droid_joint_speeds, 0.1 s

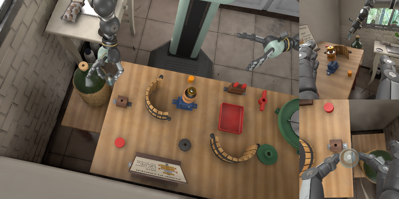R joints 113 76 -114 124 -63 -20 -136, 543 -362 166, 53 0 -85, 0 -100 0, 33, tips 0 -27 144, 23 84 142, 0 24 146, -23 84 142. L joints -34 49 39 139 -48 36 145, 363 185 281, 33 -94 -7, -94 -33 -3, 126, tips 0 76 145, 23 -74 147, 0 -74 147, -23 -74 147. Torso joints 709. Camera 950 -135 1089, -34 -3 -94, -19 98 3

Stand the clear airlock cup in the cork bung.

[0.18, 0.77, 0.21, 0.23, -0.35, 0.14, -0.33, 0.86, 0.000, 0.000, 0.000, 0.000, 0.000, 0.000, 0.000, 0.000, 0.000, 0.000, 0.000, 0.000, 0.00, 0.00, 0.00, 0.00, 0.00, 0.00, 0.00, 0.00, 0.000, 0.000, 0.000, 0.000, 0.000, 0.000, 0.000, 0.000, 0.000, 0.000, 0.000, 0.000, 0.000]
